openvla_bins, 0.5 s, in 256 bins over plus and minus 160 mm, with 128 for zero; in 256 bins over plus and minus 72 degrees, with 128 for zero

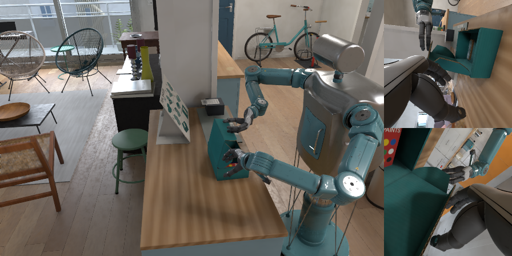R 167 -13 1327, -99 14 -9, 15 49 -86, 63, tips 15 8 124, 23 86 126, 4 85 125. L 141 159 1163, -62 52 59, -12 68 -72, 63, tips 15 -8 124, 21 -86 125, 4 -86 125. Base. Camera 1737, -2 -86 -50

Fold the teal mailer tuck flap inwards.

161 145 143 128 128 128 163 128 128 128 128 127 127 128 128 128 128 128 128 128 128 128 166 128 128 128 128 128 128 128 128 128 128 128 128
